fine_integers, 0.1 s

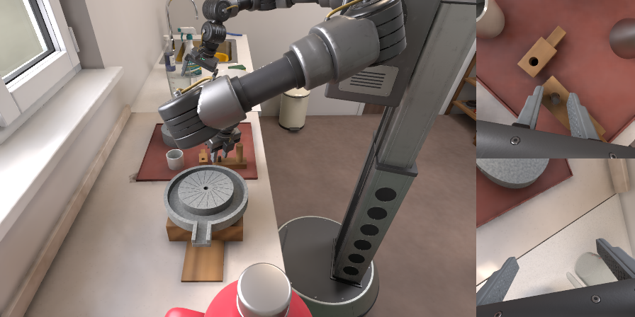R 659 -157 174, 40 7 -91, 91 10 41, 110. L 438 152 49, 24 -17 -96, -58 -81 0, 34. Base. Camera 128 878 659, 25 -75 -62, -95 -32 0
65856,-15661,17423,18966,21182,4711,11000,43837,15212,4894,28728,-9267,4340,3443,0,0,0

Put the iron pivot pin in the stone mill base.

65845,-15648,17434,18966,21182,4709,11000,43850,15202,4867,28719,-9253,4367,43,2,0,2
